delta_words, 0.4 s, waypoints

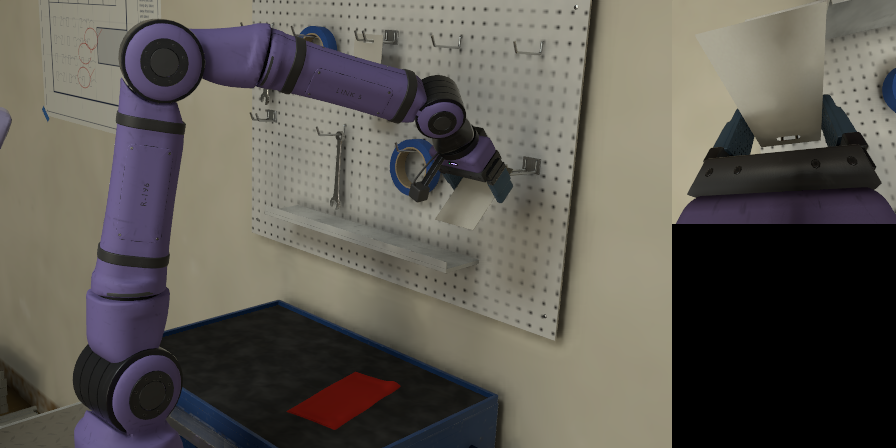R 250 291 1365, 49 73 48, -69 -2 73, 79. Camera 741, 1 26 97, 100 -3 0

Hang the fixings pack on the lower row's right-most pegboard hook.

R right 9 up 4 away 9 tipaway 0 close 6
